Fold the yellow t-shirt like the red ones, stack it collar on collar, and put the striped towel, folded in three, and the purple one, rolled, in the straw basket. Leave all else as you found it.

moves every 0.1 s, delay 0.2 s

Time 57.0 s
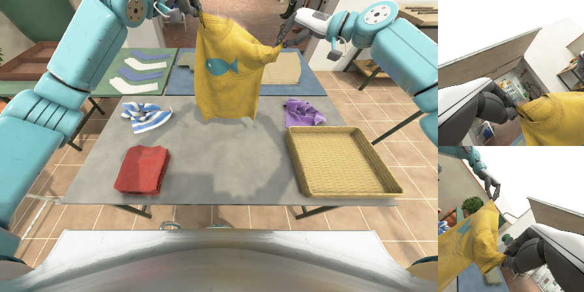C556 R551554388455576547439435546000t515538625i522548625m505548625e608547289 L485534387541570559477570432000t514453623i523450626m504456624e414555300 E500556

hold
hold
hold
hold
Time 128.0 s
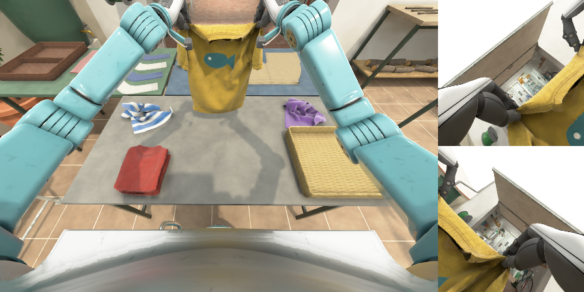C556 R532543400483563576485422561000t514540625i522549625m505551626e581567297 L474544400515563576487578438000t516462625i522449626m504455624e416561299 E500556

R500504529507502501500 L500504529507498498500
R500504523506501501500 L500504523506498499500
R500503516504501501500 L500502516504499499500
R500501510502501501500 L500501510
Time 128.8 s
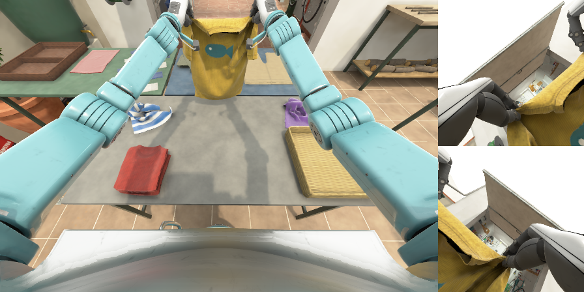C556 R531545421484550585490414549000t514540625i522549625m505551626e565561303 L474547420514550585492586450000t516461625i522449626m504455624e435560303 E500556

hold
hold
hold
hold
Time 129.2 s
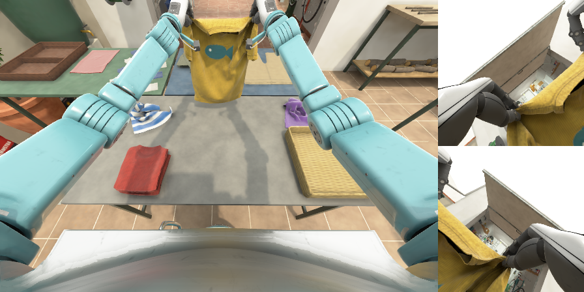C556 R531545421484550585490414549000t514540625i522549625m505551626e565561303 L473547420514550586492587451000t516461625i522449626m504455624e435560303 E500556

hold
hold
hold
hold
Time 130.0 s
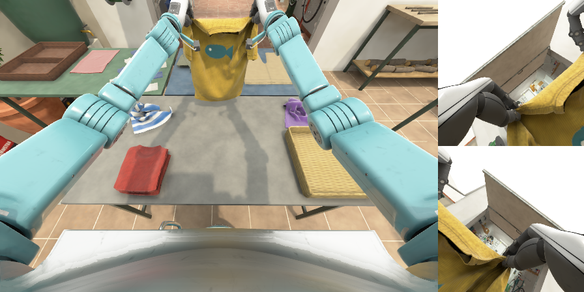C556 R531545421484550585490414549000t514540625i522549625m505551626e565561303 L474547420514550586492587451000t516461625i522449626m504455624e435560303 E500556

hold
hold
hold
hold
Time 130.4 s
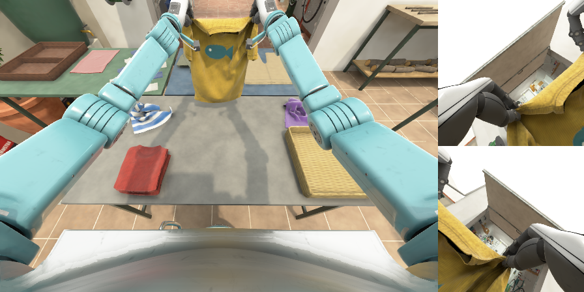C556 R531545421484550585490414549000t514540625i522549625m505551626e565561303 L473547420514550586492587451000t516461625i522449626m504455624e435560303 E500556

hold
hold
hold
hold
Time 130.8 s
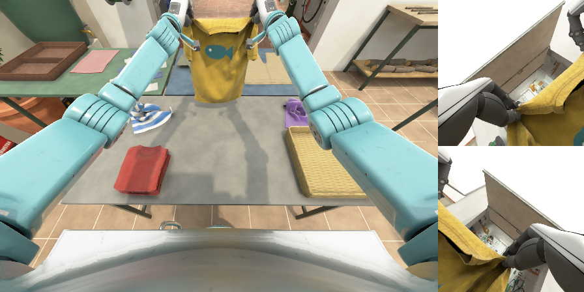C556 R531545421484550585490414549000t514540625i522549625m505551626e565561303 L473547420514550586492587451000t516461625i522449626m504455624e435560303 E500556

hold
hold
hold
hold
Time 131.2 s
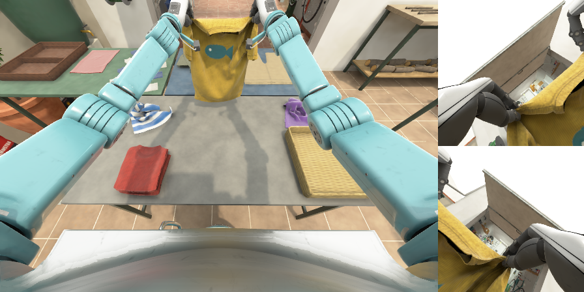C556 R531545421484550585490414549000t514540625i522549625m505551626e565561303 L473547420514550586492587451000t516461625i522449626m504455624e435560303 E500556

hold
hold
hold
hold
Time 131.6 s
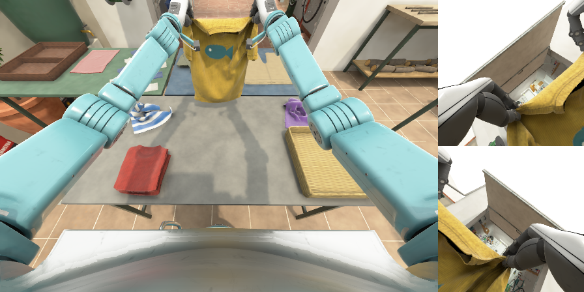C556 R531545421484550585490414549000t514540625i522549625m505551626e565561303 L473547420514550586492587451000t516461625i522449626m504455624e435560303 E500556

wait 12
R500504494498500500500 L500503494498501500500
R501509487496499499500 L500508487496501501500
R502516476493499498500 L499515476492501502500e470508493
R501521468489499498500 L499520468489501502500e465509491
R501526462487498497500 L499526462487502502500e466510489
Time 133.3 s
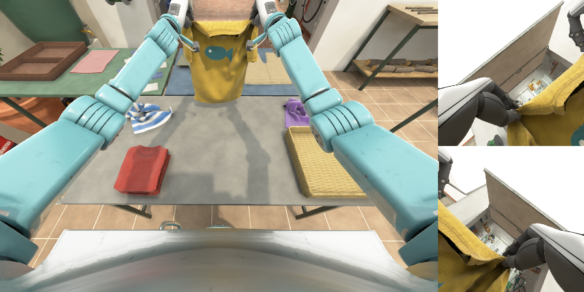C556 R532547418484553583490415552000t514540625i522549625m505551626e568564301 L473548418514552584491585448000t516461625i522449626m504455624e432562302 E500556

R500527461487497497500 L500527461486502502500
R501528461488497497500 L501528461487503503500
R501530462489498497500e524514483 L501529462489503503500
R501531463490498498500 L500530463490503503500
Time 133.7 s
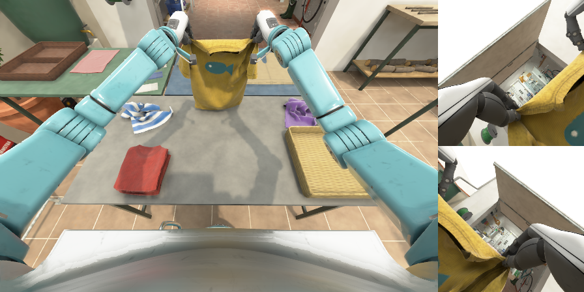C556 R532558403484566573485425565000t514540625i522549625m505551626e579573295 L473558402514567573488575435000t516462625i522449626m504455624e418566298 E500556

R501531463490497498500 L500531463491503502500
R501531463491497497500 L500531463491503502500
R501531464491497497500 L500531463491503502500e482508485
R501532464491497498500 L500531464491503502500
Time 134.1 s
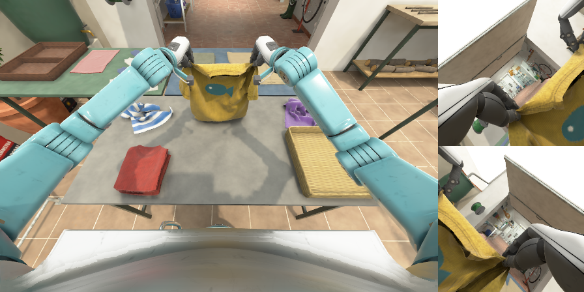C556 R532573384484578561479437575000t514540625i522549625m505551626e590581286 L474573384514578561481563424000t516462625i522450626m504455624e407573290 E500556

R500532464491497498500 L500532464491503502500
R500532463491497497500 L501532464491503503500
R500531463491497497500 L501531463491503503500
R501531464491497497500 L501531463491503503500
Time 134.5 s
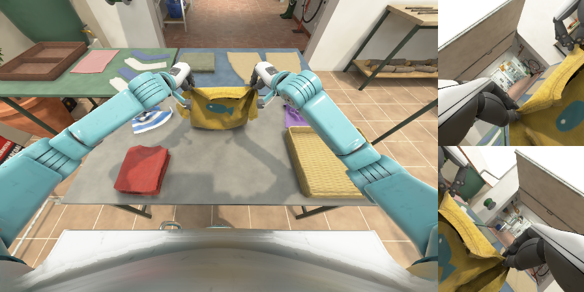C556 R533585370485584551475446581000t514540625i522549625m505552626e595585279 L474585370514585552477553419000t516461625i522450626m504455624e402575285 E500556

R501532464491497497500 L501531464491503502500e489506486
R500532464491496497500e515503481 L500532464491503502500e489505486
R500531463491496497500 L500532463491504503500
R500530463491496497500 L501530463491504504500
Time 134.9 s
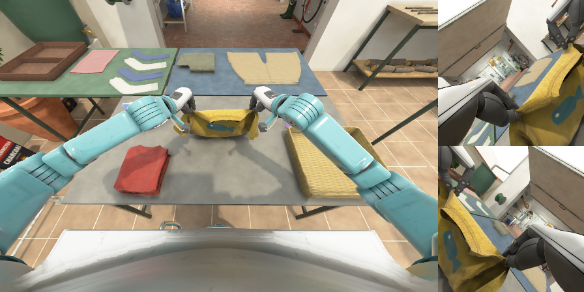C556 R533598354487591540469458585000t514541625i522549625m505552626e601588270 L474599354513591540472542414000t516461625i522450626m504455624e398579278 E500556

R500530463491496496500 L501530463491504504500
R500531463491496496500 L501531463491504503500
R500531462491496496500 L501531462491505503500
R500530462492495496500 L501530462491505504500
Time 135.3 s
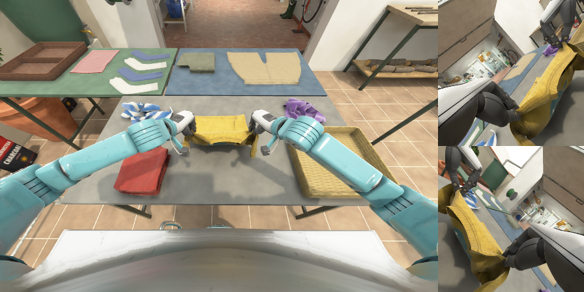C556 R533612338489596527462471588000t514541625i522549625m505552626e606590262 L474612337510596527465529411000t516461625i522450626m504455624e394582272 E500556

R500530462492495496500 L501530462491504504500e496504489
R500530462491495496500 L501530462492504504500
R500528461491495496500 L500528462492505504500
R500525461492494496500 L501525461492507504500
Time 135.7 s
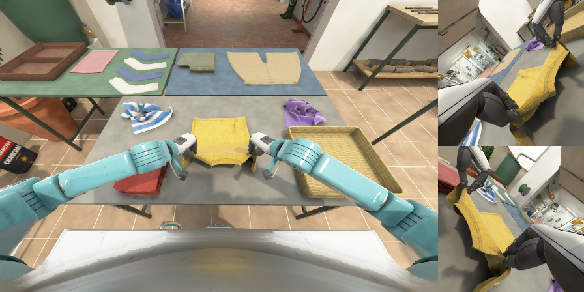C556 R533625321493599515455483588000t514541625i522549625m505552626e609591254 L475625321507599515458516411000t516461625i522450626m504455624e392585266 E500556

R500521462493494496500 L501521462492507504500
R501515470495495497500 L501515470494505503500
R500510480496496498500 L501509480497504502500
R500505490 L500505490498502501500
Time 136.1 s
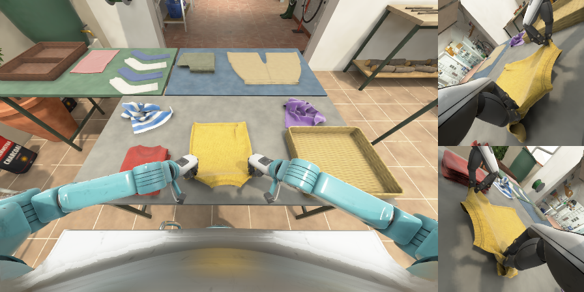C556 R533636305498600504447496585000t514541625i522549625m505552626e611591247 L475636304501600503450503414000t516461625i522450626m504455624e391587260 E500556

R500502497499499499500
hold
hold
hold
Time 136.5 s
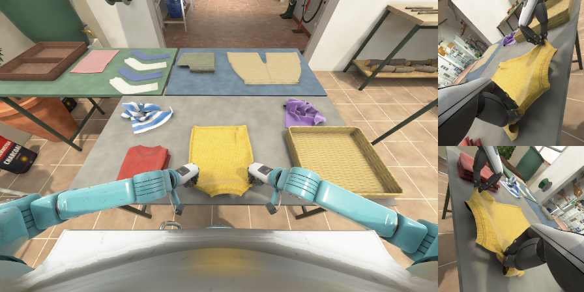C556 R533638299500600500444500583000t514541625i522549625m505552626e612591245 L475639298500600500447500415000t516461625i522450626m504455624e391588258 E500556

hold
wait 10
R500502499 L501502499
R499506499 L501505499500501500500
R497511498500499500500e499501501 L503510498500502500500
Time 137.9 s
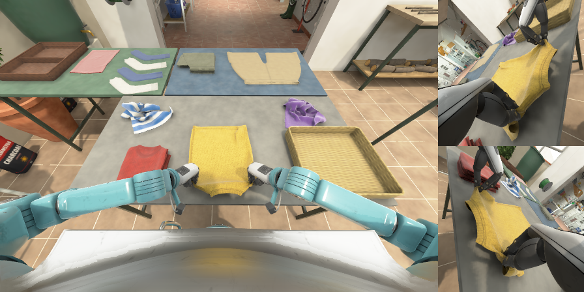C556 R533639299500600500444500583000t514541625i522549625m505552626e612591245 L475639298500600500447500415000t516461625i522450626m504455624e391588259 E500556

R496515497500498500500e498502500 L503515497
R497519496500498500500 L503518496500502500500
R498521496500498500500 L502520496
R501520497 L500520496
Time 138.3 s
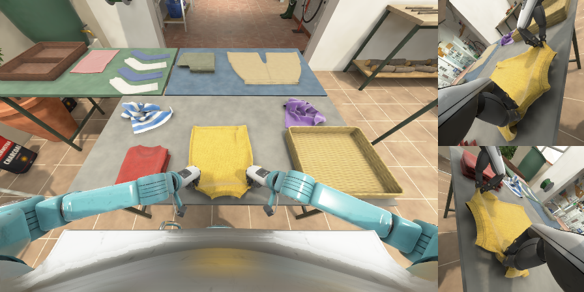C556 R532643298500600500443500582000t514541625i522549625m505552626e612591245 L476644297500600500445499416000t516461625i522450626m504455624e392589258 E500556

R503518497500499500500 L498518497500501500500e499501497
R503513498 L497513498
R502508499 L498507499
L499503499
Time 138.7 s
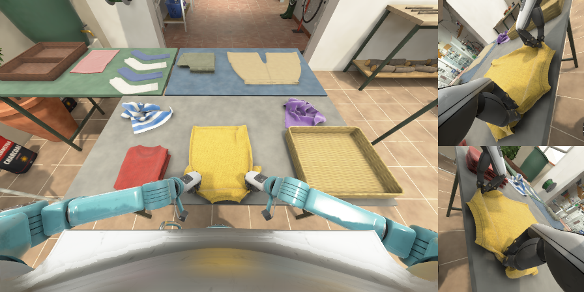C556 R533652297500600500441500581000t514541625i522549625m505552626e611593243 L476651296499600500444499417000t516461625i522450626m504455624e392591256 E500556

L500501500
hold
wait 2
Rt506535481i496478488m500489493 Lt504465482i496524487m501507495
Rt503514493i499498498m499502498 Lt501486493i498506496m500493499
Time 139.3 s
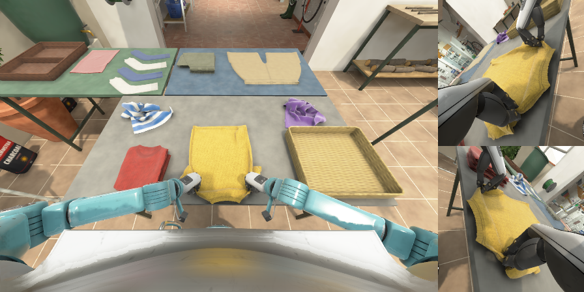C556 R533653296500600500441500581000t514541625i522549625m505552626e611593242 L475653296500600500444499417000t516461625i522450626m504455624e392591255 E500556

Rt502487499i500517500m499513499 Lt500511500i499484500m500480502
Rt502478500i500522501m500517500 Lt500521500i499478500m500476502
Rt503473500i498522499m500518500 Lt500524501i499476499m501479501
Rt500483500i499515499m500513500 Lt500515500i500485499m501486500
Rt500494500i499506499m500506500 Lt500505500i500495500
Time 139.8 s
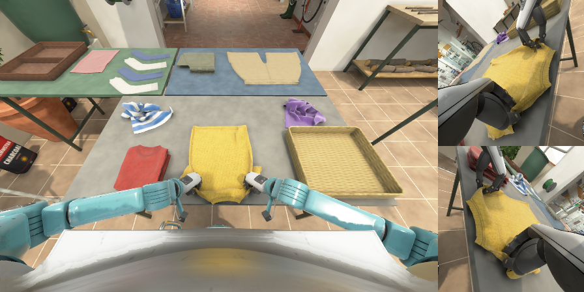C556 R533653296500600500441500581012t515534624i522561626m504562625e611593242 L475653296500600500444499417013t515467624i521439626m504439625e392591255 E500556

Ri500501500 Lm500497500
Rt500501500 Lt500499500
Li500501500
hold
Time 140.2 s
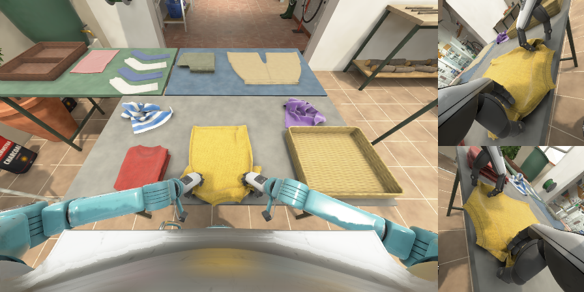C556 R533653296500600500441500581041t516519624i521574625m504574625e611593242 L475653296500600500444499417041t515481624i521425626m504426625e392591255 E500556

hold
R500497500 L499496500
R501492500 L499492500
R502484500 L498484500
R504478500 L496478501
R508474502 L492474502
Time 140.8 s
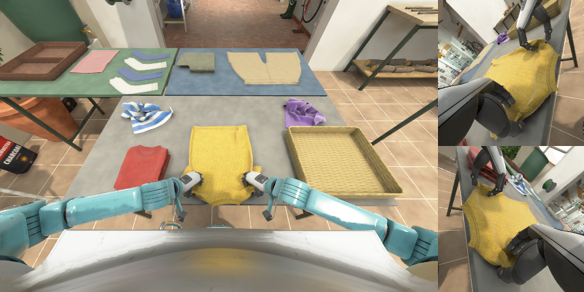C556 R533651296500600500441500581040t516519624i521574625m504574625e611593242 L475650296500600500444499417040t515481624i521425625m504426625e392590256 E500556

R513473504 L486473503
R518474506 L481474505
R523477507 L477477507
R525478509 L474479508
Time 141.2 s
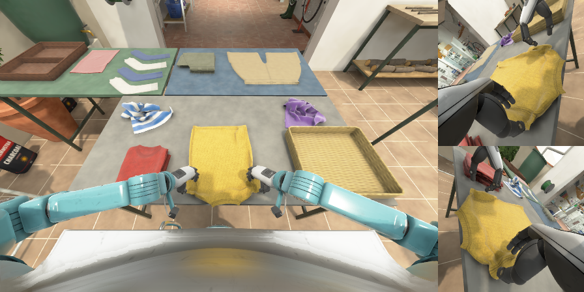C556 R537640297500600500441500581040t516519624i521574625m504574625e616588244 L470639297500600500444500417040t515481624i521425625m504426625e387585257 E500556

R526480509 L473480508
R524482508 L476481508
R520484507 L479485506
R514489505 L485489504
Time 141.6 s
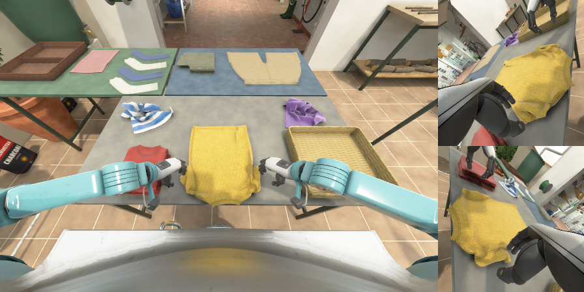C556 R548630301500600500441500581040t516519624i521574625m504574625e624576244 L460630300500600500444499417040t515481624i521425625m504426625e379574255 E500556

R509493503 L490493503
R505497501
hold
hold
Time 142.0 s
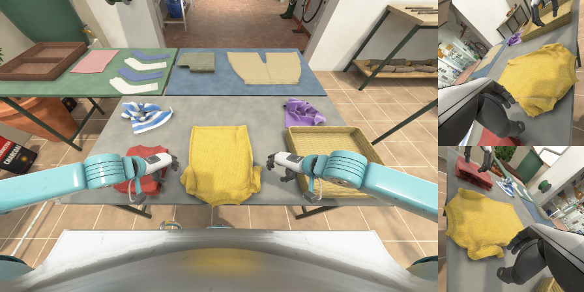C556 R554626303500600500441500581040t516519624i521574625m504574625e628568244 L454626302500600500444499417040t515481624i521425625m504426625e374567253 E500556

L500500500
hold
R499502502500501500500 L500501501500499500500t500502500i500498500m500498500
R499504504500502500500 L501504502500498500500
R498508508500505500500 L502509504500495500500
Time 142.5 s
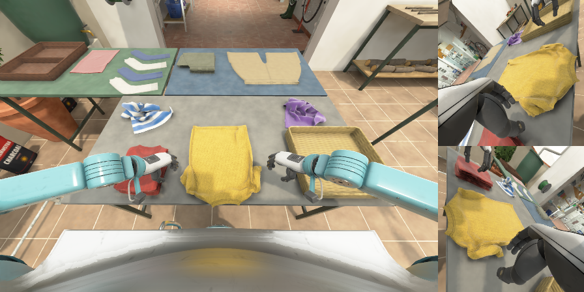C556 R554626303500600500441500581040t516519624i521574625m504574625e629568244 L454626302500600500444499417040t515481624i521425625m504426625e374567253 E500556

R496514514500508500500 L504514506500492500500
R494519519500510500500 L506518507500490500500e511518505
R493521523500512500500 L506522509500488500500e513520506
R493523524500513500500 L506523510501487500500
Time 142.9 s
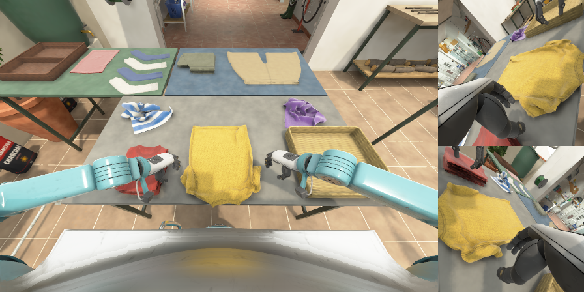C556 R552631307500600500449500586040t516519624i521574625m504574625e626573245 L455630304500600499451499413044t515482624i521424625m504424625e376570254 E500556

R493524523500513500500 L506524509501487500500
R494523520501512500500 L506523508500488500500
R495522516501509500500 L505523507500491500500
R496522510501506499500 L504522505500494500500
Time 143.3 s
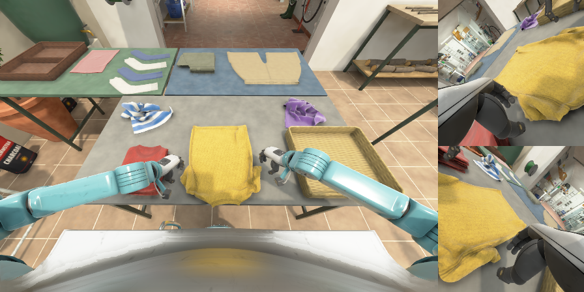C556 R549640317500600499465501594040t516519624i521574625m504574625e616585249 L458640308500600500468500405044t515483624i521424625m504424625e382580255 E500556

R496522505 L503521503
R497520502500501500500 L502519501
R498518501e496503500 L502518501
R499514500 L502514501
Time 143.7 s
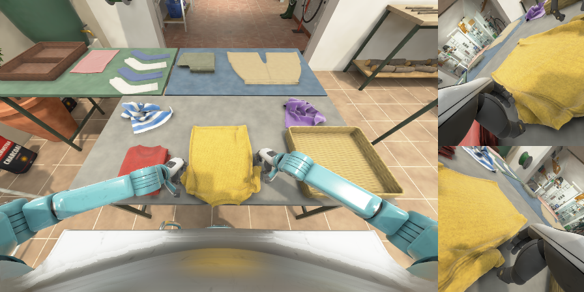C556 R548650321500600500473500596040t516519624i521574625m504574625e609592249 L459649310500600499475499403044t515483624i521424625m504424625e388586255 E500556

R499509500 L501509501
R499505500 L500505500
hold
hold
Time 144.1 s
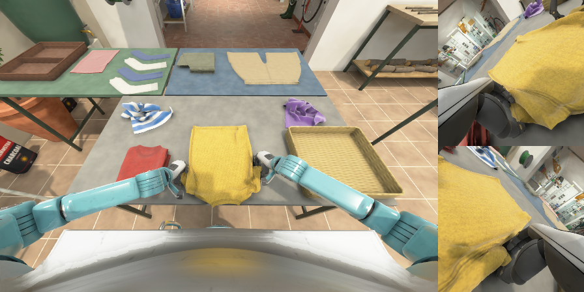C556 R547655321500600500473500596040t516519624i521574625m504574625e607594249 L460655310500600500475500403044t515483624i521424625m504424625e390589254 E500556

hold
Rt500504500i500496500m500495500 Lt500495500i500505500m500504500
hold
Ri500496500m500495500 Lt500495500i500505500m500504500
Rt500503500i500496500m500495500 Lt500496500i500505500m500504500
Rt499503500i500496500m500495500 Lt500496500i500505500m500504500
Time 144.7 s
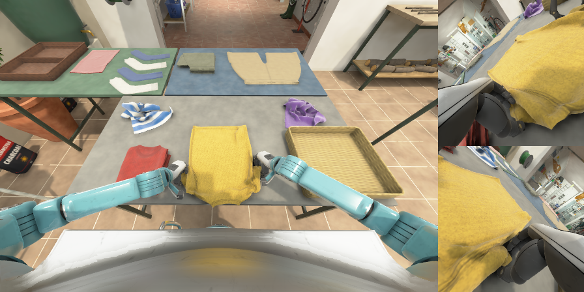C556 R547655321500600500473500596035t516521624i521572625m504571625e607594249 L460655310500600500475500403038t515480624i521427625m504427625e390589254 E500556

Ri500496500m500495500 Li500505500m500504500
Rt500503500i500496500m500495500 Lt500496500i500505500m500504500
Rt500503500i500496500m500495500 Lt500496500i500505500m500504500
Rt500504500i500496500m500495500 Lt500496500i500505500m500504500
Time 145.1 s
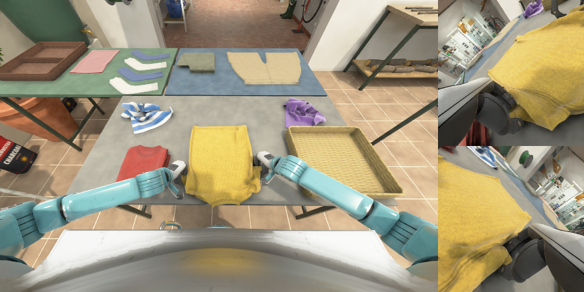C556 R547655321500600500473500596027t515524624i521567625m504565625e607594249 L460655310500600500475500403028t515475624i521433625m504431625e390589254 E500556

Ri500496500m500495500 Lt500496500i500506500m500504500
Rt500504500i500496500m500495500 Lt500496500i500506500m500504500
Rt500504500i500496500m500495500 Lt499496500i500506500m500504500
Rt500504500i500496500m500495500 Lt499496500i500506500m500504500
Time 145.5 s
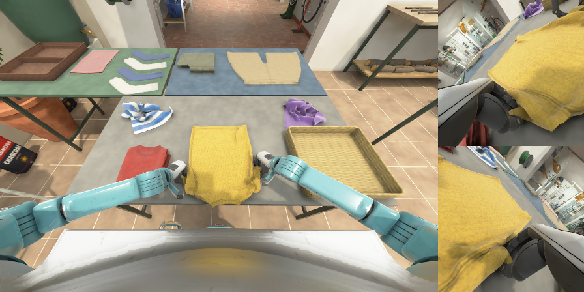C556 R547655321500600500473500596018t515528624i521563625m504560625e607594249 L460655310500600500475500403019t516471624i521438626m504436625e390589254 E500556

Rt500504500i500496500m500495500 Lt500496500i500506500m500504500
Rt500504500i500495500m500495500 Lt500495500i500506499m500504500
Rt500504500i500495500m500495500 Lt500495500i500507499m500505500
Rt500504500i500495500m500495500 Lt500495500i500506499m500505500
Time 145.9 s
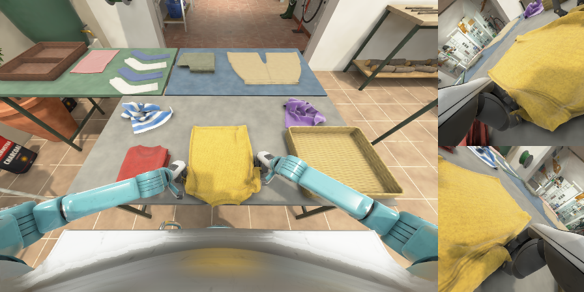C556 R547655321500600500473500596009t515532624i521558625m504554625e607594249 L460655310500600500475500403009t515466624i521445626m504441625e390589254 E500556

Rt500504500i500495500m500496500 Lt500495500i500505499m500505500
Rt500505500i500494499 Lt500493500m500505500
Rt500505500i500494499 Lt500492499m500505500
Rt500506499i500494498m500498499 Lt500496499i500502499m500505500
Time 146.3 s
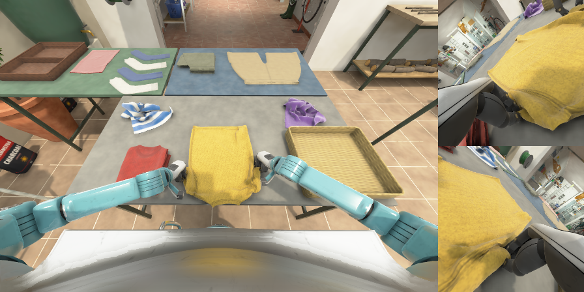C556 R547655321500600500473500596001t515535624i521553626m504549626e607594249 L460655310500600500475500403001t515464625i521449626m504446625e390589254 E500556

Rt500509497m500496498 Lt501494498i500503499m500501499
Rt502523491i498485493m501491495 Lt502480493i498512495m500505497
Rt504536482i497476488m501487492 Lt504465484i497520490m500509494
Rt505540479i497473486m501486492 Lt506456477i496527485m501513493
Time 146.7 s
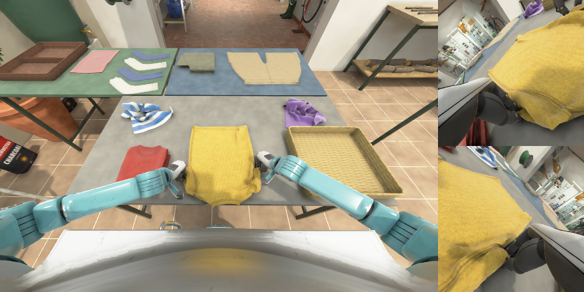C556 R547655321500600500473500596000t516536625i522551626m504548626e607594249 L460655310500600500475500403000t515464626i522450625m504450626e390589254 E500556

hold
Rm501487492
Lm502510494
Ri496473485
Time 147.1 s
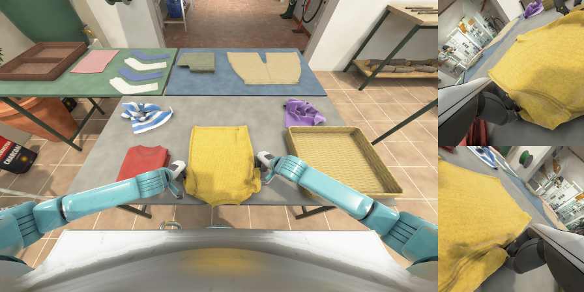C556 R547655321500600500473500596000t516538625i522551626m504545625e607594249 L460655310500600500475500403000t515460625i522449626m503452624e390589254 E500556

hold
hold
hold
R501498500 L500498500
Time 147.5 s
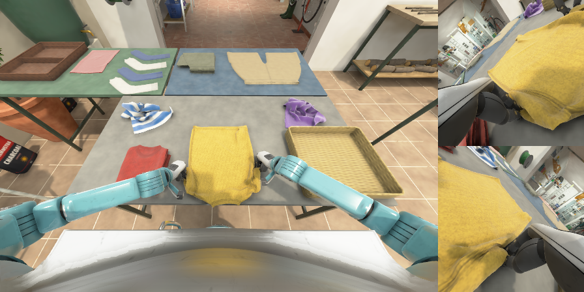C556 R547655321500600500473500596000t516538625i522551626m504543624e607594249 L460655310500600500475500403000t516460625i522450626m508450625e390589254 E500556

R502496499 L499496499
R503492499 L498492499
R503488499 L497488499
R504484499 L495485499
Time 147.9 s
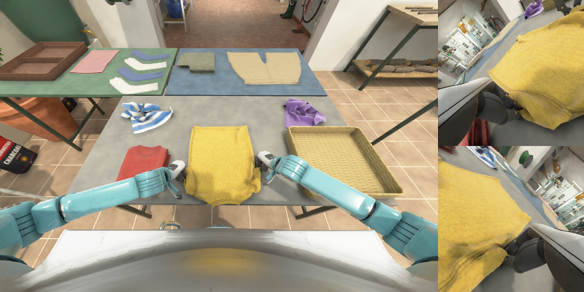C556 R548654321500600500473500596000t516538625i522551626m504543624e608594249 L460654310500600500475500403000t516460625i522450626m508450625e389588254 E500556

R506483497 L493483499
R509484496 L490484498e489487501
R510486495 L488486498
R510488495 L488489497
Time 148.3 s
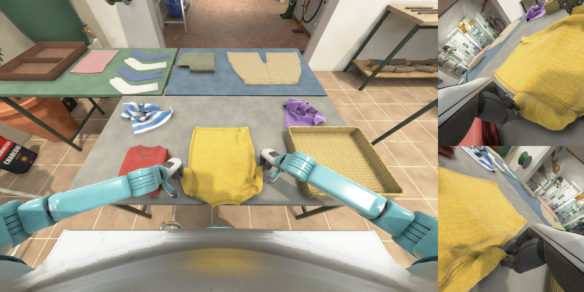C556 R550648320500600500473500596000t516538625i522551626m504543624e611591249 L457647309500600500475500403000t516460625i522450626m508450625e386585254 E500556

R509491496 L489491498
R507495497 L492494498
R504497498 L495497499
L497499500
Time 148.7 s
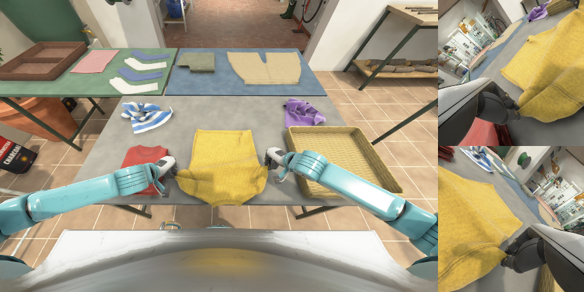C556 R554643318500600500473500596000t516538625i522551626m504543624e616587247 L452643308500600500475500403000t516460625i522450626m508450625e382580253 E500556

R501499500
hold
hold
hold
hold
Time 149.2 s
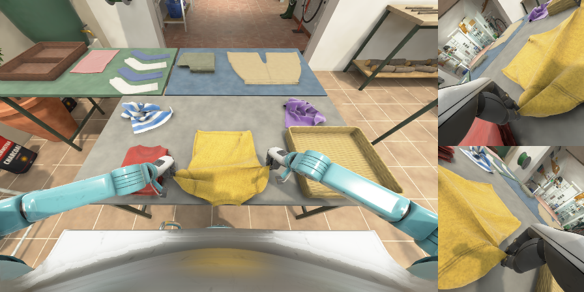C556 R555642318500600500473500596000t516538625i522551626m504543624e617586247 L451642308500600500475500403000t516460625i522450626m508450625e380579252 E500556

hold
R500502500 L500502500
R500504500 L500504501
R499508500 L499507501
R499510501 L499510500
R499512504 L499513498
R499514507 L498514497
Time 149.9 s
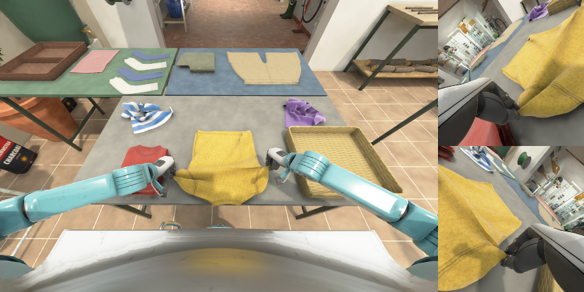C556 R555644318500600500473500596000t516538625i522551626m504543624e616586247 L451644308500600500475500403000t516460625i522450626m508450625e381579252 E500556

R498514510 L499513494
R498512511 L499512492
R498510511 L499510491
R499508510 L499509492
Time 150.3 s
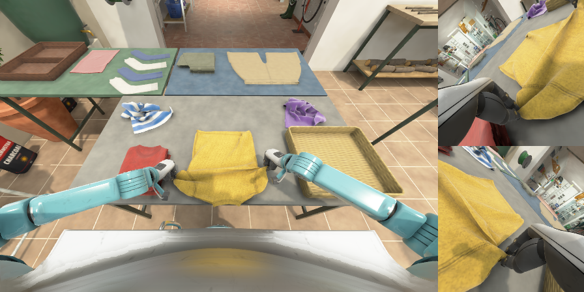C556 R554650321500600500473500596000t516538625i522551626m504543624e613589248 L451649307500600500475500403000t516460625i522450626m508450625e381581251 E500556

R499506507 L499506494
R500504505 L499504497
hold
L500501499
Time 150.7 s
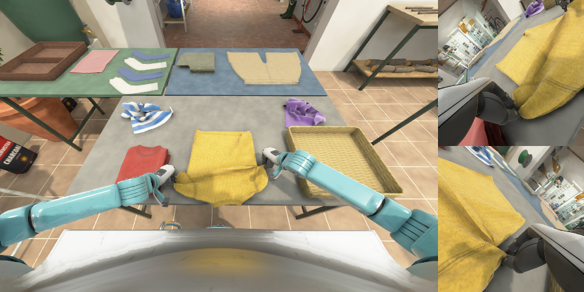C556 R553653325500600500473500596000t516538625i522551626m504543624e611591250 L450653304500600500475500403000t516460625i522450626m508450625e382582248 E500556

hold
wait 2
Rt503534482i497477488m501494495
Rt501514493i499496497m500509500
Rt499490499i499515500m500522503
